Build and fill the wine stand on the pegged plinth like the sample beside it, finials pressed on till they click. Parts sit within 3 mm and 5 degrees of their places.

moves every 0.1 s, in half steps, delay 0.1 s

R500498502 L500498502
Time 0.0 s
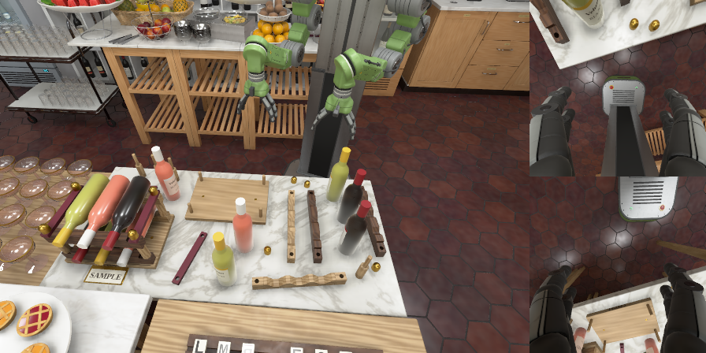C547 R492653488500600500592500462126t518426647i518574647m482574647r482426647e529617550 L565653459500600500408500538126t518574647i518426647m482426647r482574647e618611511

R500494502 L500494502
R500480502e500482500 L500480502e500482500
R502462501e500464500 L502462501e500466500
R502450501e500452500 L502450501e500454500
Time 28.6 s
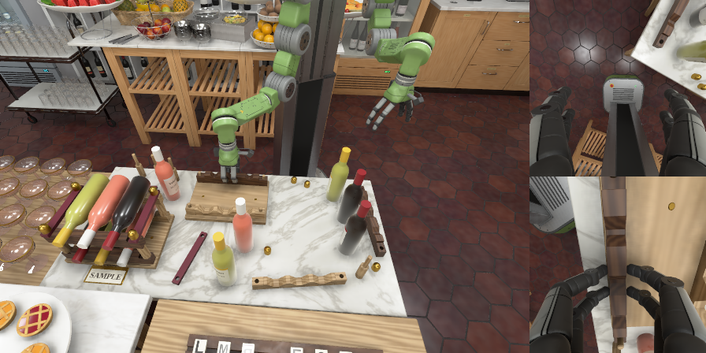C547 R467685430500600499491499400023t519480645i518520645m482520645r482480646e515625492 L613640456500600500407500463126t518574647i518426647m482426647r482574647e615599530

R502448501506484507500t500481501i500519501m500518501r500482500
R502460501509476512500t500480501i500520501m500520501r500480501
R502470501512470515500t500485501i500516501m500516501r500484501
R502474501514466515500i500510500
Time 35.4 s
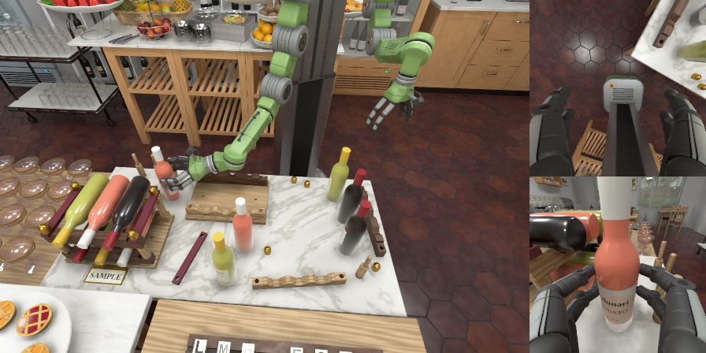C547 R412671417404524488487500599053t519465646i518534646m482534646r482465646e511623483 L613640456500600500407500463126t518574647i518426647m482426647r482574647e615599530

Rt500514497i500480495m500480495r500521495
Rt500529491i500458484m500458484r500543484
Rt500539483i500444470m500445470r500555470
Ri500446471m500446471r500553471
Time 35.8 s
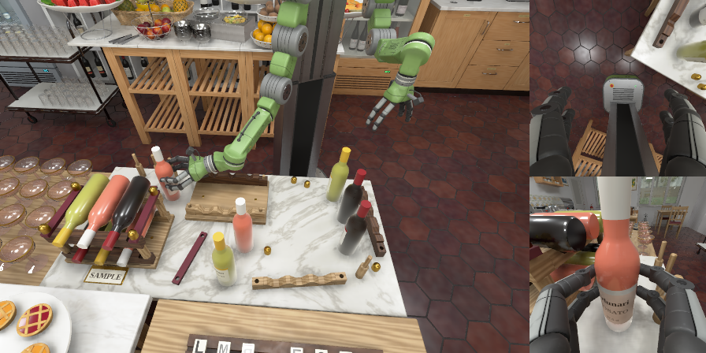C547 R412671417404524488487500599050t519467646i518533646m482533646r482467646e511623483 L613640456500600500407500463126t518574647i518426647m482426647r482574647e615599530

Rr500553472
hold
hold
R501486504
R501472504498500499500
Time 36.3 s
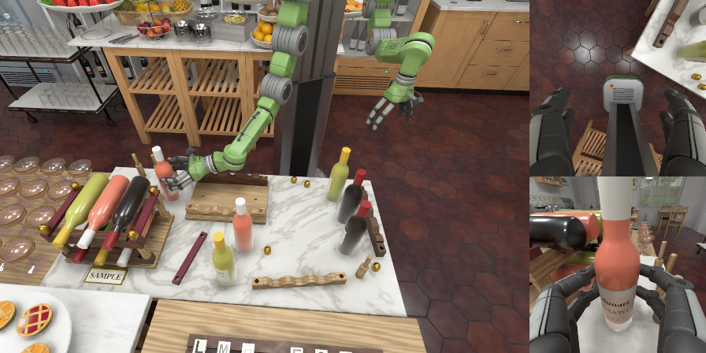C547 R412671417404524488487499599050t519467646i518533646m482533646r482467646e511623483 L613640456500600500407500463126t518574647i518426647m482426647r482574647e615599530

R500450500489504497500
R500432500482508494500
R502426501475512492500
R506430500470514489500
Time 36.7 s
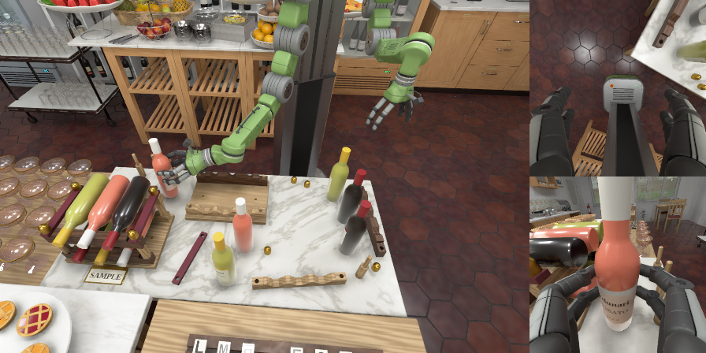C547 R412664417404527489490506599050t519467646i518533646m482533646r482467646e512622485 L613640456500600500407500463126t518574647i518426647m482426647r482574647e615599530

R520442497466516488500
R532458496466516486500
R542472494466518486500
R546480493466518488500
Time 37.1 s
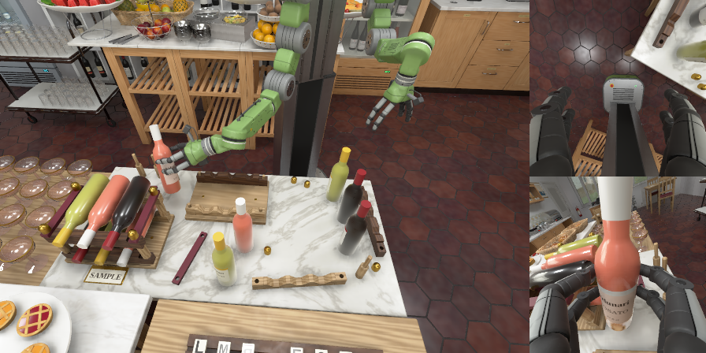C547 R416653416407535492504531595049t519468646i518533646m482533646r482467646e514621487 L613640456500600500407500463126t518574647i518426647m482426647r482574647e615599530

R548486494468516488500
R548490494467516486500
R548490492466516486500
R546494494466516486500
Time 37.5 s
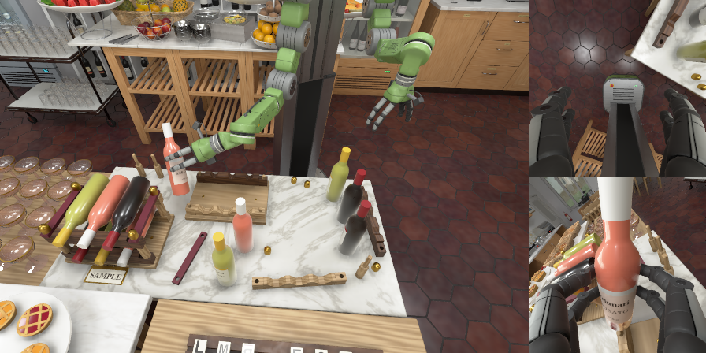C547 R426651414410543494519551584049t519468646i518533646m482533646r482468646e516621487 L613640456500600500407500463126t518574647i518426647m482426647r482574647e615599530

R544494493466516486500
R544496493466518486500
R544500493468516488500
R544508495467516486500
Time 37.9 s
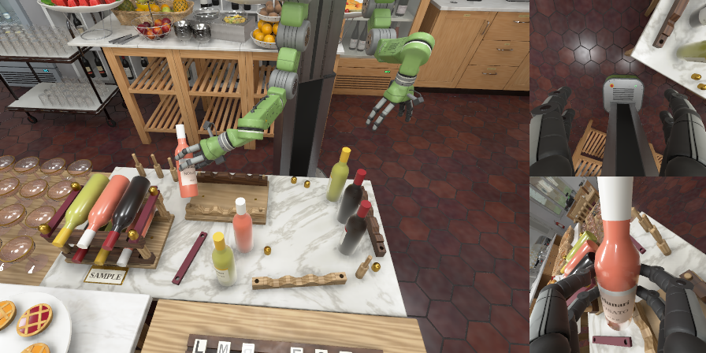C547 R435651412414550494534566566049t519468646i518533646m482533646r482468646e518621488 L613640456500600500407500463126t518574647i518426647m482426647r482574647e615599530

R543514497466516486500
R541518498466516486500
R536524497466516486500
R530528496466516486500
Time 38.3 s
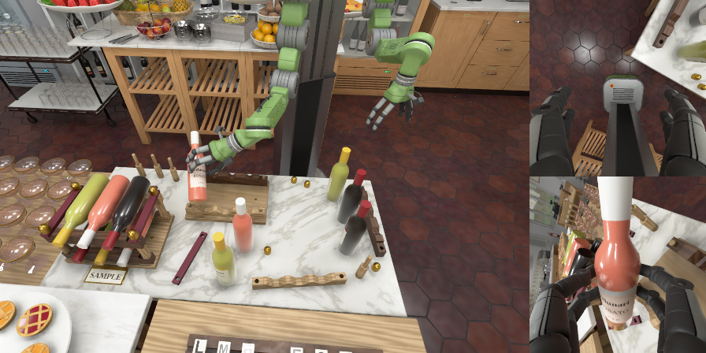C547 R444656411419557490548575545049t519468646i518533646m482533646r482468646e519621490 L613640456500600500407500463126t518574647i518426647m482426647r482574647e615599530

R524534498467516486500
R520540499467516486500
R516546500466516486500
R513548503466516486500
